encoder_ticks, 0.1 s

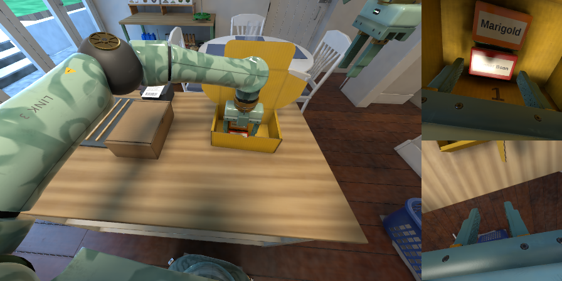R joints 123 28 -83 53 151 -144 -8, 644 -267 260, 1 -1 -100, 100 3 1, 40. L joints 115 2 -109 71 133 -90 93, 565 -22 43, -1 -2 -100, 1 -100 2, 87. Torso joints 195. Base. Camera 209 14 421, 62 12 -77, 19 -98 0
3447,2364,1102,2654,3761,405,1961,40,3355,2072,811,2860,3556,1025,3101,87,195,0,0,2048

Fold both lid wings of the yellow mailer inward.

3423,2364,1139,2676,3703,444,1933,40,3418,2095,855,2884,3602,964,3064,47,195,0,0,2048
